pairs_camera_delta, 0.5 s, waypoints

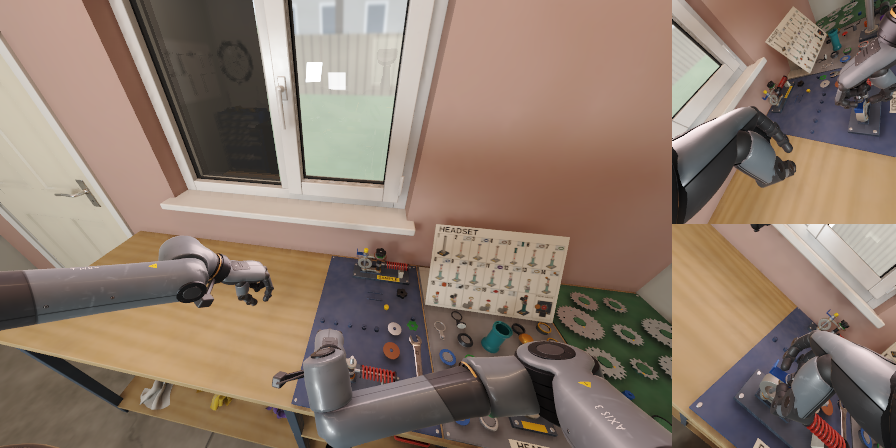R -28 349 573, -1 81 59, 5 -59 81, 9, tips 19 29 107, 26 65 109, 6 44 75, -13 41 66. L -201 193 587, 1 81 58, -78 37 -50, 3, tips 17 -32 123, 25 -60 125, 6 -44 75, -13 -40 66. Base. Camera 729, 0 -81 -58

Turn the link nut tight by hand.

R: position x=+27 y=+1 z=-1 rotation rx=+0.1 ry=+0.1 rz=+0.0 grip=+1 thumb thumb_x=-1 thumb_y=-1 thumb_z=+0 index index_x=+0 index_y=+0 index_z=+0 middle middle_x=+0 middle_y=+0 middle_z=+0 ring ring_x=+0 ring_y=+0 ring_z=+0 | L: position x=+1 y=+0 z=-2 rotation rx=+0.1 ry=+0.0 rz=+0.1 grip=+1 thumb thumb_x=+0 thumb_y=+0 thumb_z=+0 index index_x=+0 index_y=+0 index_z=+0 middle middle_x=+0 middle_y=+0 middle_z=+0 ring ring_x=+0 ring_y=+0 ring_z=+0 | base forward=+0 left=+0 turn_left=+0.0
